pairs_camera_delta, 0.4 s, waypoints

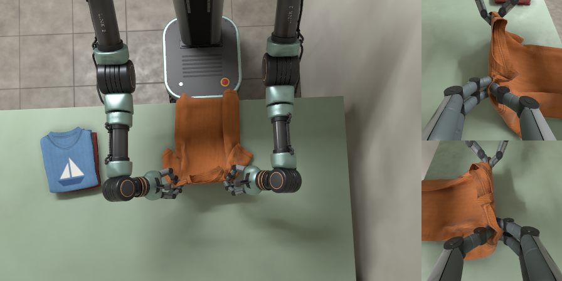R -111 141 1106, 61 3 79, 4 100 -7, 0, tips 0 -3 141, 12 8 144, -12 8 144. L 62 132 1109, -62 8 78, -6 -100 6, 0, tips 0 4 142, 12 -8 145, -12 -8 145. Base. Camera 1215, 1 -6 -100

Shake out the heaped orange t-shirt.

R: position x=+0 y=-2 z=-1 thumb thumb_x=+0 thumb_y=+14 thumb_z=-8 index index_x=+0 index_y=-12 index_z=-6 middle middle_x=+0 middle_y=-12 middle_z=-6 | L: position x=+0 y=-2 z=-1 rotation rx=+0.1 ry=+0.0 rz=+0.2 thumb thumb_x=+0 thumb_y=-17 thumb_z=-10 index index_x=+0 index_y=+14 index_z=-7 middle middle_x=+0 middle_y=+15 middle_z=-7 | base forward=+28 left=+0 turn_left=-0.2
